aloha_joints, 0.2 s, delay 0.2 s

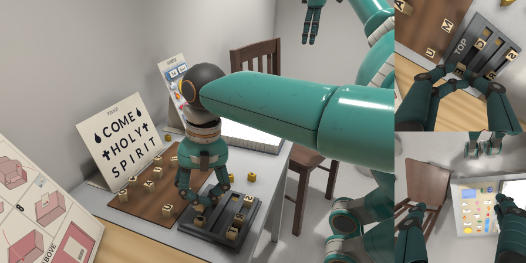R joints 154 90 -77 127 134 -104 -14, 327 -216 1043, 0 0 -100, 0 100 0, 126, tips 0 -75 146, 12 74 147, -12 74 147. L joints 143 122 -113 116 -83 84 -128, 401 476 846, 6 1 -100, -85 -52 -6, 0, tips 0 13 146, 12 -16 148, -12 9 131. Torso joints 329. Base. Camera 195 842 1223, 43 -77 -47, -88 -47 -4
[2.503, 2.132, -1.966, 2.024, -1.453, 1.473, -2.227, 0.00, 0.000, 0.013, 0.146, 0.012, -0.016, 0.148, -0.012, 0.009, 0.131, 2.694, 1.576, -1.340, 2.212, 2.332, -1.817, -0.253, 1.00, 0.000, -0.075, 0.146, 0.012, 0.074, 0.147, -0.012, 0.074, 0.147, 0.329, 0.000, 0.000, 0.000]

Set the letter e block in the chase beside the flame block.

[2.489, 2.159, -1.954, 2.043, -1.451, 1.472, -2.366, 0.00, 0.000, 0.006, 0.142, 0.012, -0.010, 0.146, -0.012, 0.011, 0.130, 2.694, 1.576, -1.340, 2.211, 2.332, -1.818, -0.253, 1.00, 0.000, -0.075, 0.146, 0.012, 0.074, 0.147, -0.012, 0.074, 0.147, 0.329, 0.000, 0.000, 0.000]
